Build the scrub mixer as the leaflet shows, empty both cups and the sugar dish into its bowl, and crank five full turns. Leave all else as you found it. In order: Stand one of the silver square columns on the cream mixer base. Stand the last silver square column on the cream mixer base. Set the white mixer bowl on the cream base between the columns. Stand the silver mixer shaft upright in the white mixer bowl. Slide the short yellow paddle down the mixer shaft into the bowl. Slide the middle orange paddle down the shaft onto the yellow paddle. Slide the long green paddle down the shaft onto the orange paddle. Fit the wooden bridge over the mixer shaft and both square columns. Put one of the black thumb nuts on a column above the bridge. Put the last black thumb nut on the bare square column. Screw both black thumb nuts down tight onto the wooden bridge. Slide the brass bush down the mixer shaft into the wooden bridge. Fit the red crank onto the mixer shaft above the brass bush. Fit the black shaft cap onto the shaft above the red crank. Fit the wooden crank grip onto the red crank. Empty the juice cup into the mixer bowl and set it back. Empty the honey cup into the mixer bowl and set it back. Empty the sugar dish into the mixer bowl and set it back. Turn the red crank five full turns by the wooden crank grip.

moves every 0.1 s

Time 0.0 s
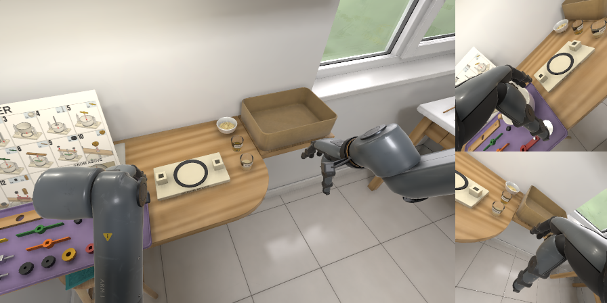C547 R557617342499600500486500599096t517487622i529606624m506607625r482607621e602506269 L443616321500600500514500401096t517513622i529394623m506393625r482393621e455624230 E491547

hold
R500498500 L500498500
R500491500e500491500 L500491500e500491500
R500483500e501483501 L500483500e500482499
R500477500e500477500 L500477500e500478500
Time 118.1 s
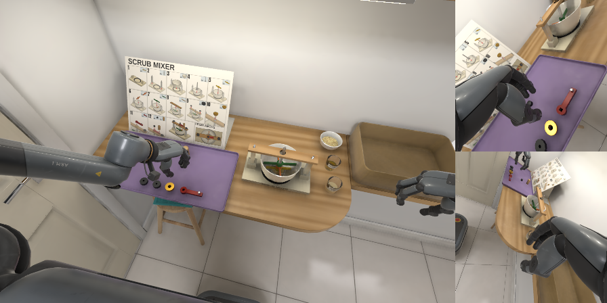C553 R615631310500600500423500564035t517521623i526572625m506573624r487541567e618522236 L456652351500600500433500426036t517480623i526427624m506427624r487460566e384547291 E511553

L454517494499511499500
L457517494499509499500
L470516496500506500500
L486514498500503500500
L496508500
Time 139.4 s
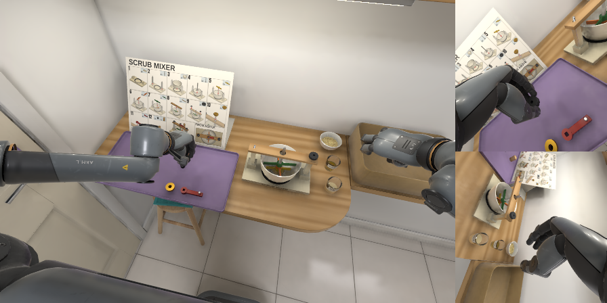C552 R596614337537582544424500565035t517521623i526572625m506573624r487541567e623570218 L468645359499600501463500407020t516473623i525437624m506436624r486457556e387562294 E511553

R477513518486490508500 L549486510500492500500t502488497i500506499
R477513517486490508500 L548486508500492500500t502487497m500506498
R475513517487490508500 L547484507500492500500t501489497
R474513516487490508500 L548485507500491500500t501488497i499507498e538514527
R475513517487490508500 L548485508501491500500t501491498i500506498m500505498e541511526
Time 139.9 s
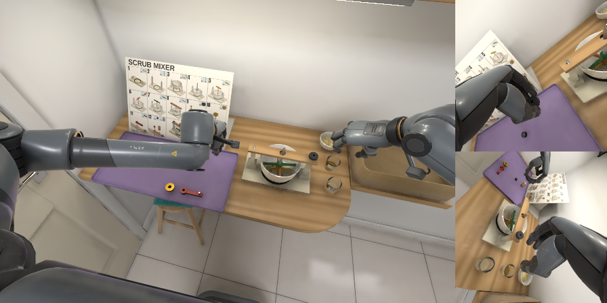C553 R582622346517595526413503549035t517521623i526572625m506573624r487541567e622574240 L494637363500600499479499402020t517473623i525436625m506436624r486457556e405572308 E511553

R476513518487490508500 L548485509501492500500t501490498e543509523
R476514518487490507500 L547487508500492499500t501488497i500507498m500506498e545508520
R476517517487490507500 L546493507500492499500t501486497e547508517
R478519514488491506500 L542501506501493500500t501488497e546509512
R486518508493495504500 L527507504501495500500t500489497i500506498m500505498
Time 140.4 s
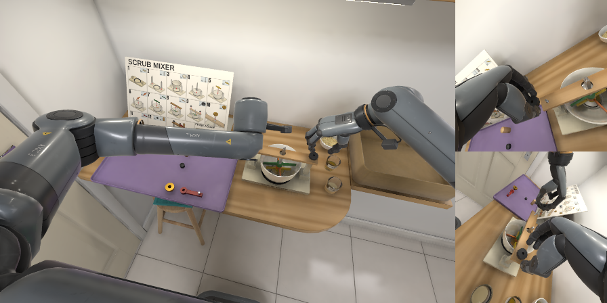C553 R568631354501600503405500531035t517521623i526572625m506573624r487541567e611580262 L519633367500600499494499400020t517473623i525436625m506436624r486457556e430577318 E511553

R495514503498498501500 L510510502t500488497
R499508500500500500500 L501507499t500489498i500506499
L499502498t501491498i500505499m500504498
hold
hold
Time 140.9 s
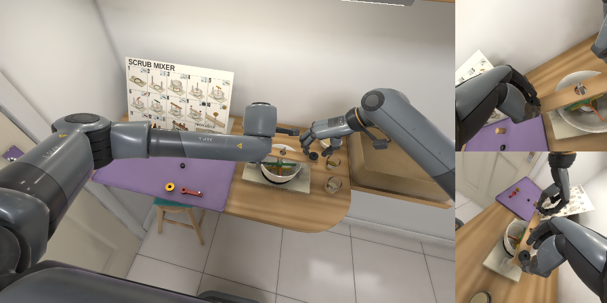C552 R567635356500600501404499529035t517521623i526572625m506573624r487541567e609582265 L522636367500600500496500400020t517473624i525436625m506436624r486457556e433579318 E511553

hold
hold
L501499499
hold
hold
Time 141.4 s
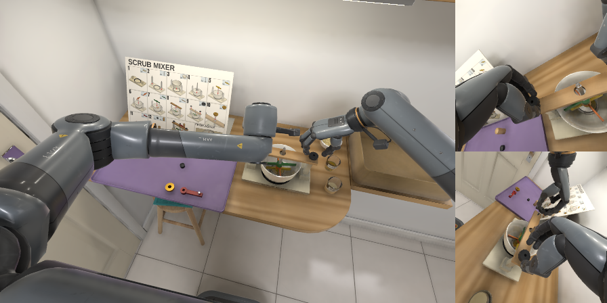C553 R567635356500600501404499530035t517521623i526572625m506573624r487541567e609582264 L522636367500600500496500400020t517473624i525436625m506436624r486457556e433579318 E511553

L500499500
hold
hold
L500500500500497500500
L500500500500494500500
L500500500500490500500
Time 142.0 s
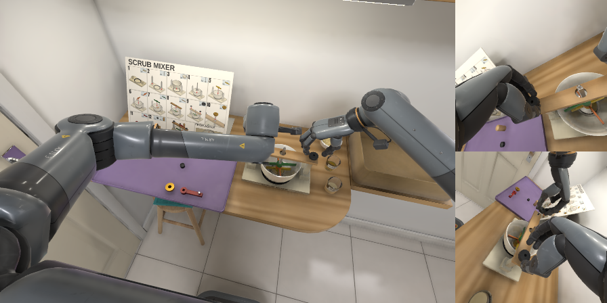C553 R567635355500600501404499530035t517521623i526572625m506573624r487541567e609582264 L522636367500600500500500400020t517473624i525436625m506436624r486457556e434579318 E511553

L500500501501487500500
L500500501501486500500
L500499500500485500500
L499499500500485500500e513502500
L499500500501486500500
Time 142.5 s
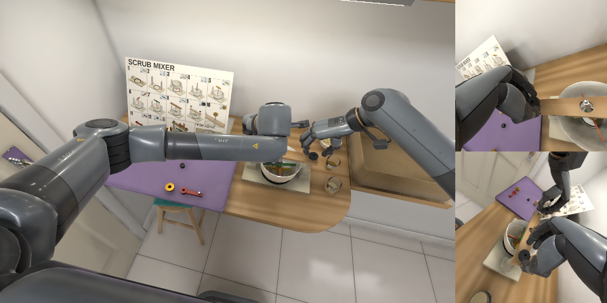C553 R567635356500600501404499530035t517521623i526572625m506573624r487541567e609582264 L522636368500600500529500404020t517473624i525436625m506436624r486457556e441582317 E511553

L500500500501489500500
L500500500500492500500
hold
Lt500490498m500504499
hold
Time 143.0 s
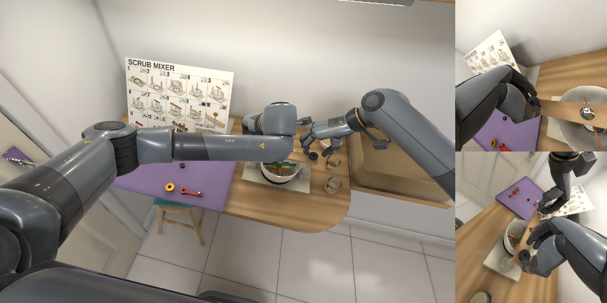C553 R567635355500600501404499530035t517521623i526572625m506573624r487541567e609582264 L522636368501600500538500408020t517473624i525436625m506436624r486457556e444583317 E511553

hold
hold
L500501500
L500503500
L499504500
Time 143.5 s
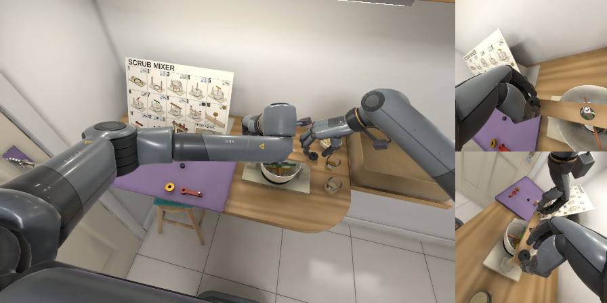C553 R567635355500600501404499530035t517521623i526572625m506573624r487541567e609582264 L522636368501600500538500408020t516473624i525436625m506436624r486457556e444583317 E511553

L499504500499499500500
L500504500
L500504499500500500500
L500505499
L500505500
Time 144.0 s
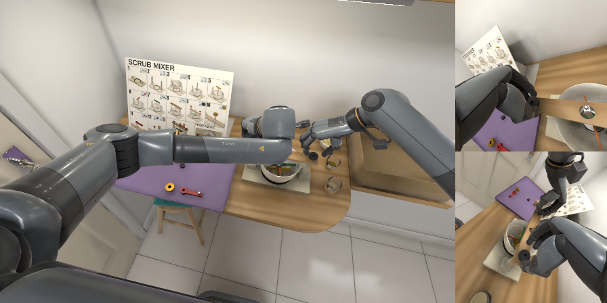C553 R567635355500600501404499530035t517521623i526572625m506573624r487541567e609582264 L522639368500600500539500408020t516473624i525436625m506436624r486457556e444584316 E511553

L500504500
L500504500
L500503500
L500500500t501489497m500505498
Li500506498
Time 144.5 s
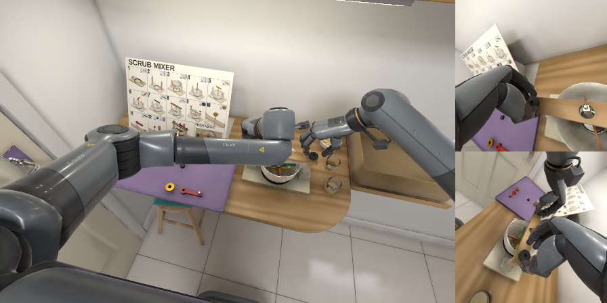C552 R567635356500600501404499530035t517521623i526572625m506573624r487541567e609582265 L522640368500600500539500408020t516473624i525436625m506436624r486457556e445584316 E511553

L500500500
Lt501489497
hold
hold
R499508500t500502500i500498500m500498500 L499500498500499500500t501491498i500505499
R499515500t500504500i500495500m500495500 L498500498499498500500t500497500i500502500m500502500
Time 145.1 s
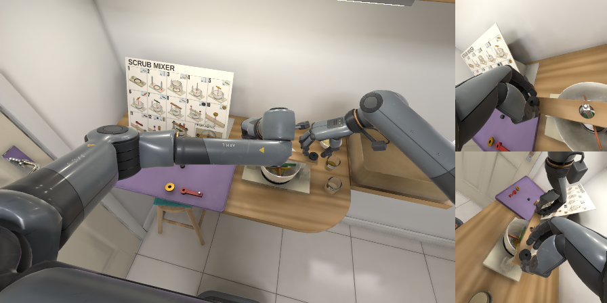C553 R567637356500600501405499530033t517522623i526571625m506572624r487541567e608582265 L522640367500600500540499408020t516473623i525436625m506436624r486457556e445584316 E511553

R499511500t500504500 L499500498t500499500i500501500m500501500
Rt500504500i500495500m500495500 Lt500499500i500501500m500501500
Rt500503500m500496500
R499500500500502500500t500503500 L500500500500503500500
R500500500500516500500i500498500m500499500 L500501500500516500500
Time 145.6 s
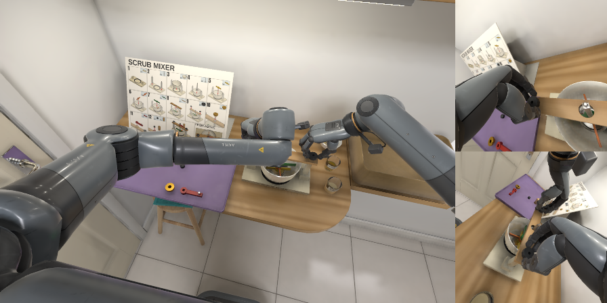C553 R567639356500600501406499534023t517526623i525566625m506566624r487541567e608584264 L522640367500600499536499407022t516475624i525436625m506436625r486457556e444585316 E511553

R500501500499531500500t500507499i500496499m500498499r500500497 L499501500500531500500
R500501499500541499500t501511497i500494498m500496498 L498501499499541499500t500497499i500501499e463487502
R499500499500546499500t502509497i500495498r500500497 L499501499499546499500
R498499499501548500500t502510498i499494499m500495499r500500497 L499501499499549499500t500497499i500502499
R498499501501549501500t502510498r500500497e488528481 L499501500499549500500t500497499e472476502
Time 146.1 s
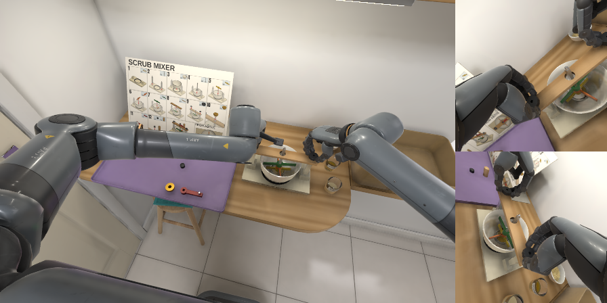C553 R567639355500600500459500591020t516528623i525565625m506565624r487541562e611588252 L522640367500600499457499410022t517474623i525435625m506436625r486457556e427578317 E511553

R499499501501548500500t502511498i499493499m500495499r500500497 L499501500499547499500
R499499501501545499500r500500497 L499501500498545499500t499496499m500500499
R499499501501542499500t502507499i500496499m500497499 L498501500498542499500t500498500m500501500r500502510e501461512
R500499501501537500500t502505499i500497499m500498499r500501498 L498501501499537499500t501495499i500503499m500503499r500502509
R500500500500533500500t502503499m500499499 L498501502500532500500t501491499i500505499m500505499r500501504
